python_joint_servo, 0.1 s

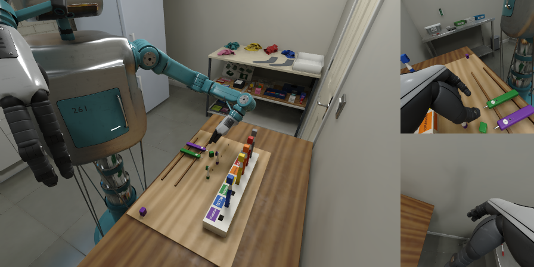R joints 106 12 -53 67 54 -107 42, 564 -100 554, 0 0 -100, 100 0 0, 96, tips 15 -12 123, 21 106 124, 4 106 125. L joints -3 55 11 86 100 -100 -58, 280 421 139, -40 -22 -89, -47 88 0, 18, tips 15 -24 125, 15 -70 125, 6 -44 73. Torso joints 442. Base. Camera 840 -67 732, -64 47 -61, 58 82 3
right.servo_j([1.842, 0.203, -0.924, 1.161, 0.950, -1.862, 0.729])
right.gripper.move(0.096)
right.move_thumb(0.015, -0.012, 0.123)
right.move_index(0.021, 0.106, 0.124)
right.move_middle(0.004, 0.106, 0.125)
left.servo_j([-0.046, 0.966, 0.195, 1.500, 1.737, -1.743, -1.006])
left.gripper.move(0.018)
left.move_thumb(0.015, -0.024, 0.125)
left.move_index(0.015, -0.070, 0.125)
left.move_middle(0.006, -0.044, 0.073)
torso.move(0.442)
base.move(0.000, 0.000, 0.000)

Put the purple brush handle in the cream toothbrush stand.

right.servo_j([1.839, 0.204, -0.924, 1.165, 0.949, -1.862, 0.730])
left.servo_j([-0.157, 0.959, 0.159, 1.467, 1.778, -1.729, -1.047])
left.move_middle(0.006, -0.044, 0.074)
torso.move(0.443)
